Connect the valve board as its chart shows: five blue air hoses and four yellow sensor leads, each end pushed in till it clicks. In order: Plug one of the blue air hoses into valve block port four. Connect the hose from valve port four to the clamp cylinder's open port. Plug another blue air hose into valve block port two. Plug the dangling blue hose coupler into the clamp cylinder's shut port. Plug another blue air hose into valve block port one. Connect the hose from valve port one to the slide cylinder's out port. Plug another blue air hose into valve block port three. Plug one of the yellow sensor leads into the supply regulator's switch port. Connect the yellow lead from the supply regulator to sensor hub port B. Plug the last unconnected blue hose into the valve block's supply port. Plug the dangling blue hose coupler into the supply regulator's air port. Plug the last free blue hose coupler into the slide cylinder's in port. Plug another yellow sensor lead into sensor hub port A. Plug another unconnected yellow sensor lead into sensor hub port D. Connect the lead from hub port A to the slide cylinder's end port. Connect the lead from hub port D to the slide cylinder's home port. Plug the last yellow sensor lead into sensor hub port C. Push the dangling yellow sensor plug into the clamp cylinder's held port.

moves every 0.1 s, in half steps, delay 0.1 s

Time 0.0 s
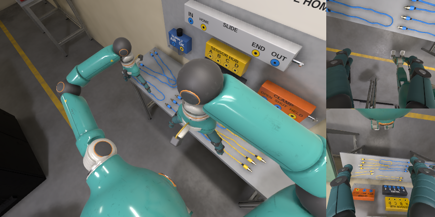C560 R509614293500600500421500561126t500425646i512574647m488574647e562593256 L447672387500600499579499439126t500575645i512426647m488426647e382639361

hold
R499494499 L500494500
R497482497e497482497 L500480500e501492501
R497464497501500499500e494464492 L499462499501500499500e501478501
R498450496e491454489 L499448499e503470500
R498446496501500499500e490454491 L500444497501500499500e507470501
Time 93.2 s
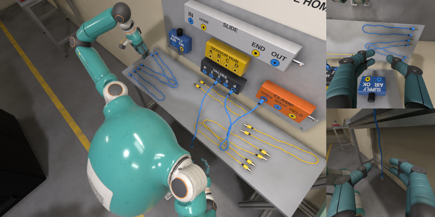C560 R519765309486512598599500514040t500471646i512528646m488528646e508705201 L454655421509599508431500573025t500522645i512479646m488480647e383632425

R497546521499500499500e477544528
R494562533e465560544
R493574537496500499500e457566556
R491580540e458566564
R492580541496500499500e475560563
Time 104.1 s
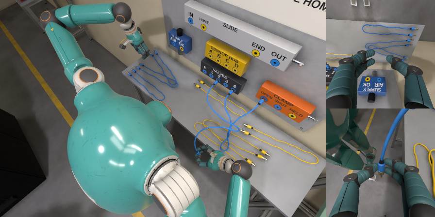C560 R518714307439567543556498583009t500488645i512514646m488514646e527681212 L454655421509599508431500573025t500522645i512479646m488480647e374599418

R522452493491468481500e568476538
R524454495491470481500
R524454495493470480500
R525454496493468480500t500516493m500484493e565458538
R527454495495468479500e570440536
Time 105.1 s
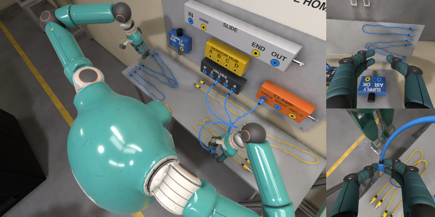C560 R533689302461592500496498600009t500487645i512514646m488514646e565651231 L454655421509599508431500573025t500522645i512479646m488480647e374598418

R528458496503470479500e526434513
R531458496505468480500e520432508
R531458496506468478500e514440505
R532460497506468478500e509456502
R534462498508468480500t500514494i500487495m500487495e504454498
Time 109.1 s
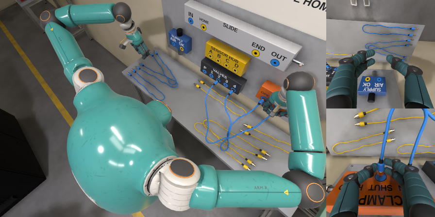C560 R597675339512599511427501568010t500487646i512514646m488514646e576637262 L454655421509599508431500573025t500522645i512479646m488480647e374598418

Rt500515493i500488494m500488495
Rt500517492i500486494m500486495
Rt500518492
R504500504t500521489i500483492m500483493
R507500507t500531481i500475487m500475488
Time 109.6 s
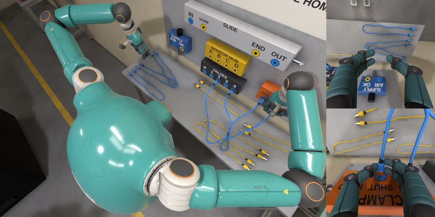C560 R597675339512599511427501568009t500487645i512514646m488514646e576637262 L454655421509599508431500573025t500522645i512479646m488480647e374598418

R510502512t500532480i500473486m500473487
R515502516
R518500519
R519498520
R521500522t500533479i500474488
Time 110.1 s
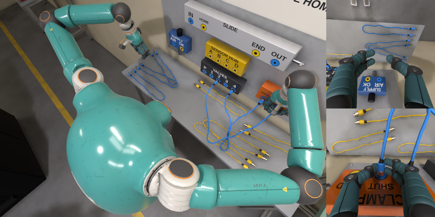C560 R599675341512599511427501568008t500488645i512514646m488513646e576637265 L454655421509599508431500573025t500522645i512479646m488480647e374598418

R518502519
hold
R518500519
R516500518
R509498511
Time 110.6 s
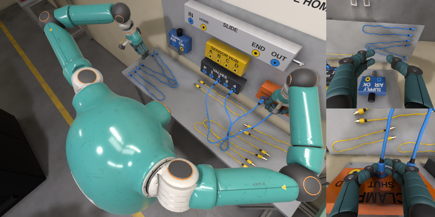C560 R599676341511599510427501568008t500489644i512514646m488513646e576637266 L454655421509599509431500573025t500522645i512479646m488480647e374598418

R502496504504500498500
R497496500
R494496497
hold
hold
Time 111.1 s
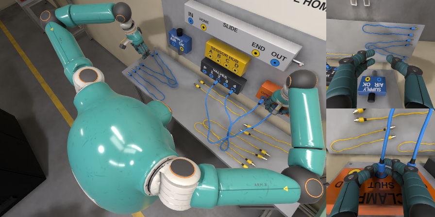C560 R599676341512599511427501568006t500489644i512513646m488513646e576638264 L454655421509599508431500573025t500522645i512479646m488480647e374598418

hold
hold
Rt500530481i500477488m500474487 L501504499t500499500m500501500
R497496500t500515492i500488495m500487495 L515516495500496500500t500497499i500502499m500503499
R496494499t500499500i500500501m500500501 L531532493499488499500t500491497i500507498m500508498
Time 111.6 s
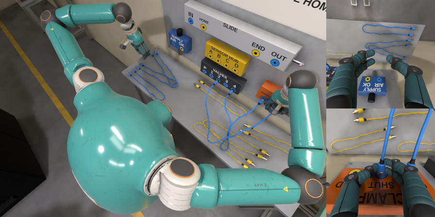C560 R599676341512599511427501569006t500489644i512513646m488513646e576638264 L455656421509599508431500572025t500521645i512479646m488480647e374598418

R485480489t500498500i500502500m500501500 L541544491496478499500t500497499i500502499m500503499
R472462474t500498500i500503500m500503500 L546548491494468497500t500491497i500507498m500507498
R457444455t500498499i500503499m500503499e505462456 L549548488496464496500t500504502i500498501m500497501
R449442440499502501500t500494500i500505500m500505500e502450442 L549548488496464496500t500504502
R444450430497504503500t500494501e495452434 L548548489494464495500
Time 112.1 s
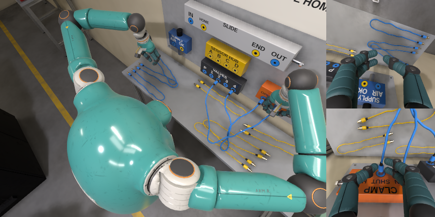C560 R590666332512599511427501569016t500484644i512517646m488517646e576631255 L468669418508599507413504550016t500517645i512483646m488484646e390607428

R443458423499504504500t500495501i500503500e488442421 L549548491494462495500i500498501
R440472418497504506500t500497501e482446416 L548550489496464496500
R439476415497504506500m500501500e473448413 L548546489497464494500
R441478416499504504500e465448414 L548546489497462494500
R447480425497504503500t500499500 L548548489497464494500
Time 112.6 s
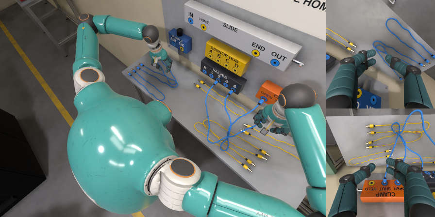C560 R574657311510599510430500572023t500479646i512520646m488520647e570616232 L481682415510599506402509517020t500519645i512481646m488482646e404616432

R458486440 L549550488497464494500
R470490459 L549548491498462493500
R483496477 L549548491498462493500
L548548489498464493500
L549546491498464493500
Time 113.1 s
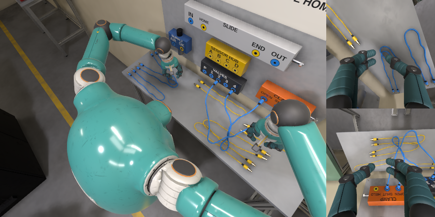C560 R567655301509599508431500572024t500479645i512520646m488520647e563608222 L494695412513599507403514482021t500519645i512481646m488482646e417628434

L551546492500464492500
L551546492500464492500
L551544495500464492500
L554542500501464493500
L555540504501464493500
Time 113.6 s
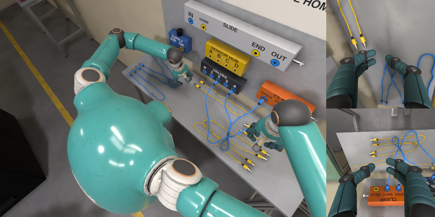C560 R567655301509599508431500572024t500479645i512520646m488520647e563608222 L508708410516598512415520450021t500519645i512481646m488482646e431639431

L560536511501466493500
L562532518501470496500e553522481
L553524519500482497500e545512484
L539514517
L520508510501498499500
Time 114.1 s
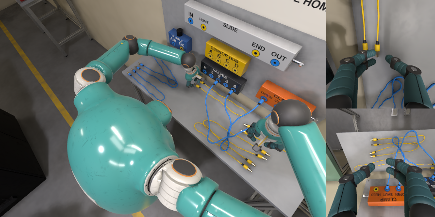C560 R567655301509599508431500572024t500479645i512520646m488520647e563608223 L523715414516597516429522434021t500519645i512481646m488482646e443645426

L507502504
L503500503
hold
hold
hold
L504514504
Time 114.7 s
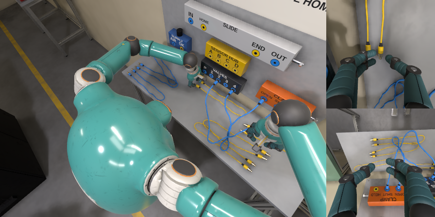C560 R567655301509599508431500572024t500479645i512520646m488520647e563608222 L524716414517597517429524434020t500519645i512482646m488482646e444645425

L507526504
L507532504
L507530504
L504526504
L501522501
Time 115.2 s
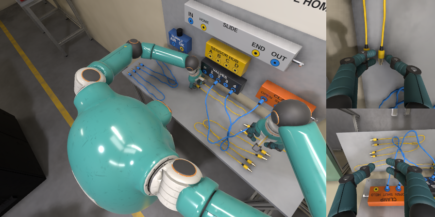C560 R567655301509599508431500572024t500479645i512520646m488520647e563608222 L526723416516597516429523433020t500519645i512482646m488482646e445649423

L500514500
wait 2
Lt500497500i500504500m500504500
Lt500496500i500505500m500505500
Lt500496501
R500498500 Lt500497501i500505500m500505500
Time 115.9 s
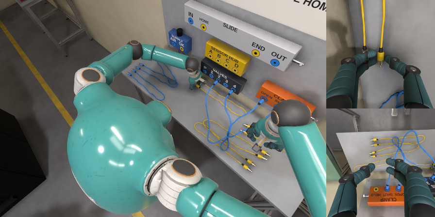C560 R567655301509599508431500572024t500479645i512520646m488520647e563608223 L526725415516597516429523433013t500515645i512485647m488485647e446650423

Lt500502501i500505500m500501500
Lt500497498i500504498m500504498
Lt500496498i500503498
L499496501t500493498i500504498m500505498
L497490500m500504499
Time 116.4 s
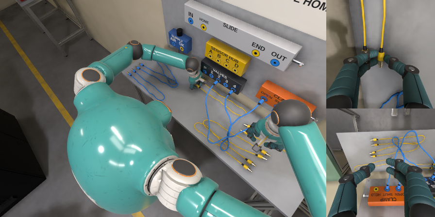C560 R567655301509599508431500572024t500479645i512520646m488520647e563608222 L526725416516597516429523433010t500514645i512487646m488487646e445650423

L482490499500498500500
L466494499499496501500t500495498
L458498508496488504500
L457498518496480507500
L456500525495474509500
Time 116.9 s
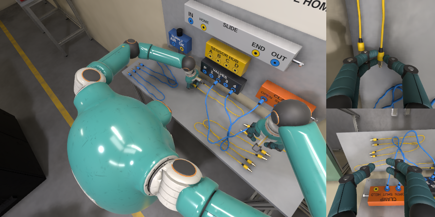C560 R567655301509599508431500572024t500479645i512520646m488520647e563608222 L519723417513598516433521429010t500513645i512486646m488487646e439649426

L457502529492474509500e479490508
L460502532492476509500
L462502530493478507500
L463504526495482506500
L471502523497490503500t500496499i500503499m500503499
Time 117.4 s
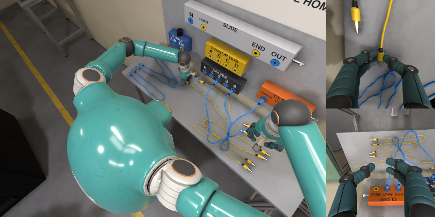C560 R567655301509599508431500572024t500479645i512520646m488520647e563608222 L507724425503599512449511414010t500514645i512487646m488487646e433647428

L482502514499496501500t500499500i500501500m500501500
L493500505t500501500i500499500m500499500
L500488500t500502500i500498500m500498500
L501476499t500503500i500496500m500496500
L499466499t500506500i500494500m500494500
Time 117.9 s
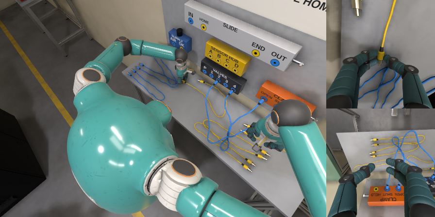C560 R567655301509599508431500572024t500479645i512520646m488520647e563608222 L504723427502599511452510413012t500515645i512486646m488486647e431646429

L496464496
L497476497t500504500
L499492499m500498500
Li500499500
hold
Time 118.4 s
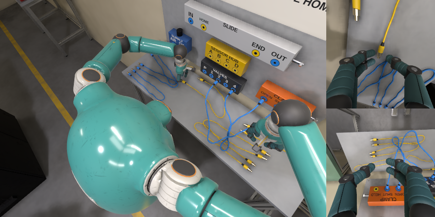C560 R567655301509599508431500572024t500479645i512520646m488520647e563608222 L504716426502599511452510413023t500521645i512480647m488480647e430643430

hold
L486482503
L469466507500502500500
L444462514500506500500
L417472519497508503500e423462514
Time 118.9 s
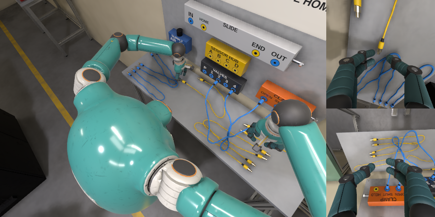C560 R567655301509599508431500572024t500479645i512520646m488520647e563608222 L500712427502599511451511413024t500521646i512480647m488480647e426641431

L402480524499510504500
L401490526499510504500
L399494527497510503500
L399496527497510503500
L399496527499512504500
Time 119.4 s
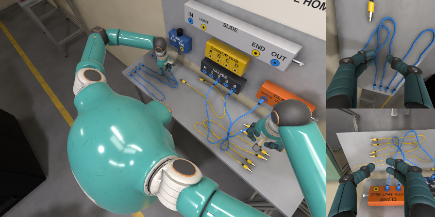C560 R567655301509599508431500572024t500479645i512520646m488520647e563608222 L476707434500600510444508418024t500521646i512480647m488479647e403631432

L398498529499512504500
L398500529497510503500
L398500529499510501500
L399500527500510503500
L399502527499510504500
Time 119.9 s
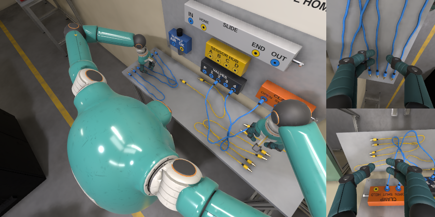C560 R567655301509599508431500572024t500479645i512520646m488520647e563608222 L448707442499600509435506424024t500521646i512480647m488479647e381619426

L399504527499510504500
L402508527499510504500
L408518524500510503500
L420526522499508501500
L444530517
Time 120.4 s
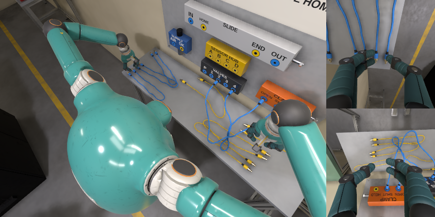C560 R567655301509599508431500572024t500479645i512520646m488520647e563608222 L419710450497600508428503431024t500521646i512480647m488479647e368606416

L469530510
L486520503
L496508502
L500502500
hold
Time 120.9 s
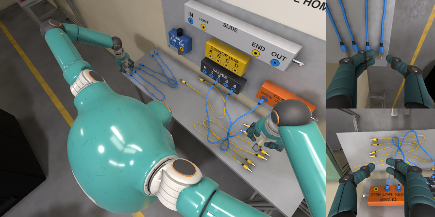C560 R567655301509599508431500572024t500479645i512520646m488520647e563608222 L413715452497600508427503431024t500521646i512480647m488479647e368607416

hold
L501516496t500497499i500502499m500502499
L503532494t500491497i500506498m500507498
L501538496t500497499i500502499m500503499
L500536500t500492497i500507498m500507498
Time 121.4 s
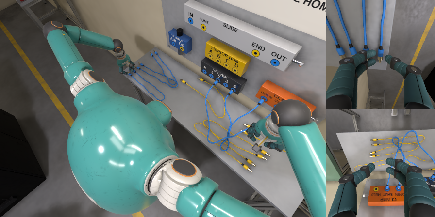C560 R567655301509599508431500572024t500479645i512520646m488520647e563608222 L413720451497600507427503431015t500516644i512483645m488484645e369611418

L500530500t500501501i500500501m500500501
L500522500t500504502i500499502m500498502
L500514500i500497502m500496502
L500510500
Lt500497501i500503500m500504500
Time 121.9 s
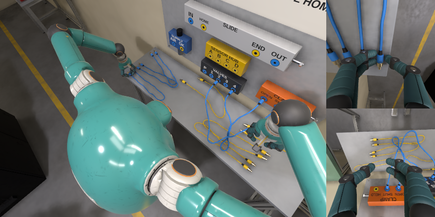C560 R567655301509599508431500572024t500479645i512520646m488520647e563608222 L413725452497600508427503431017t500517645i512483646m488482647e370615419

Li500504500m500505500
Lm500506500
Lt500496500i500505500m500506500
Lt500501500i500505500m500501499
Li500502500m500500499
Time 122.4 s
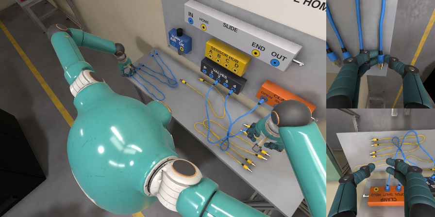C560 R567655301509599508431500572024t500479645i512520646m488520647e563608222 L413725451496600507427502431011t500516646i512488647m488487647e370614419

Lt500493497i500504498m500507497
Lt500484494i500508496m500513495
Lt500479491i500512495m500516494
L500502500i500512495
L500496500t500482492
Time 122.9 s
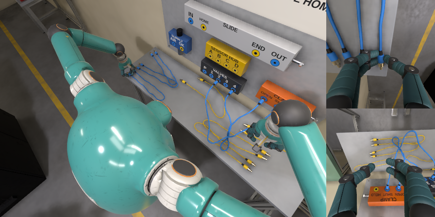C560 R567655301509599508431500572024t500479645i512520646m488520647e563608222 L413725451496600507427503431008t500513645i512489646m488488646e370615419

L501490501i500513495
L501482501
L500474500
L499470499
L500470500
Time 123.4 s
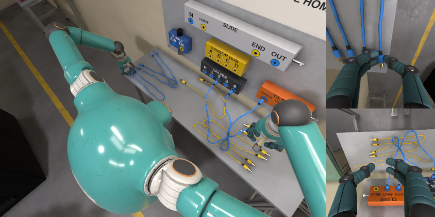C560 R567655301509599508431500572024t500479645i512520646m488520647e563608222 L413720451497600508427503431008t500513645i512489646m488488647e369611418

L500474500
L500486500
hold
hold
hold
hold
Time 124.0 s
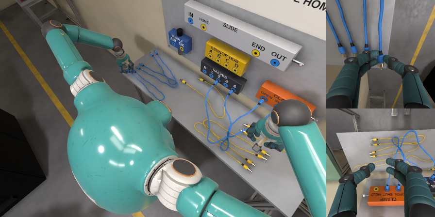C560 R567655301509599508431500572024t500479645i512520646m488520647e563608222 L413717452497600508427503431008t500513645i512489646m488488647e368608417

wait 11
L517488505500508500500
L534474510500516500500
L547466513500526500500
L553464513499532501500
L556462516499536501500
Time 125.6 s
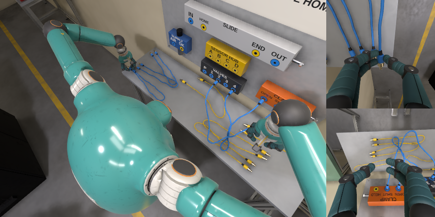C560 R567655301509599508431500572024t500479645i512520646m488520647e563608222 L421711454498600508418503443008t500513645i512489646m488488647e370610419

L556462516500536500500
L554462514501536501500e522504517
L556464513501536501500
L557464511500536500500
L558466507499536501500
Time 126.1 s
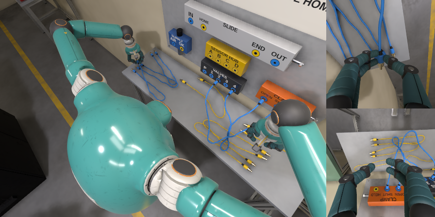C560 R567655301509599508431500572024t500479645i512520646m488520647e563608223 L435702457499600509405502470008t500513645i512489646m488488647e375611422

L559468500499536501500
L561470493500536500500
L560472487500536500500
L560476482501536501500
L558480475501536501500
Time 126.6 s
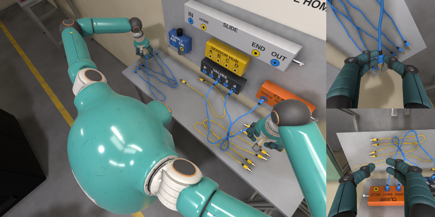C560 R567655301509599508431500572024t500479645i512520646m488520647e563608222 L451693456502600508400502504008t500513645i512489646m488488647e382615426

L558484469500536500500
L556486465500536500500
L555490461499536501500
L555490461499536501500
L555492461500536500500
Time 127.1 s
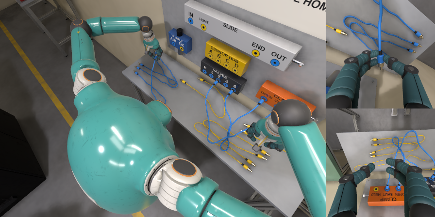C560 R567655301509599508431500572024t500479645i512520646m488520647e563608222 L468689446504600507409501541008t500513645i512489646m488488647e394620431

L555492458501534501500
L555492458501534501500e546506509
L557490458500536500500
L559488456500534500500
L564492450500528500500
